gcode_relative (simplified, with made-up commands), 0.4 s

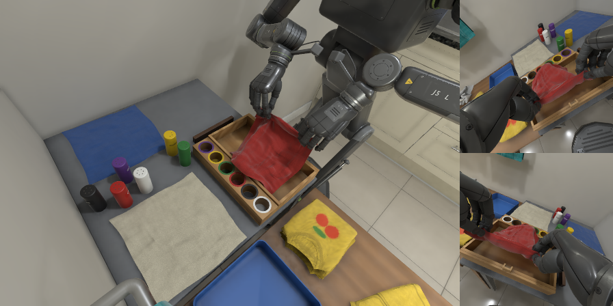R 350 43 138, 2 35 -94, 98 17 8, 0, tips 14 50 121, 23 57 125, 4 58 125, -13 52 122, -28 54 109. L 325 177 150, -5 -18 -98, -99 -10 7, 0, tips 15 -47 121, 17 -59 126, 4 -54 124, -12 -51 122, -28 -53 109. Base. Camera 755 425 608, -37 -50 -78, -86 50 8

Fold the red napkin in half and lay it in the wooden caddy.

T1 G91 G1 X-10.0 Y-2.3 Z2.1 A-0.2 B0.9 C0.1 S0.0
T2 G91 G1 X-5.5 Y-0.6 Z1.1 A-0.1 B0.5 C0.0 S0.1
